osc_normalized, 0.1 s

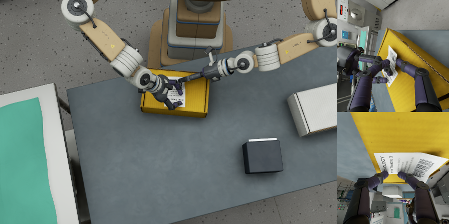R 461 -63 95, 3 56 -83, -100 3 -1, 20, tips 0 -18 145, 0 19 147. L 395 -52 106, 13 -84 -53, -44 43 -79, 12, tips 0 15 146, 0 -14 147. Base. Camera 807 -81 1280, -24 -2 -97, -6 100 0

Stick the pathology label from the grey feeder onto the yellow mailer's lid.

[0.000, 0.000, 0.000, 0.000, 0.000, 0.000, 0.60, 0.000, 0.000, 0.000, 0.000, 0.000, 0.000, -0.001, 0.005, -0.001, 0.000, 0.000, 0.000, 0.80, 0.000, 0.000, 0.000, 0.000, 0.000, 0.000, 0.000, 0.000, 0.000]
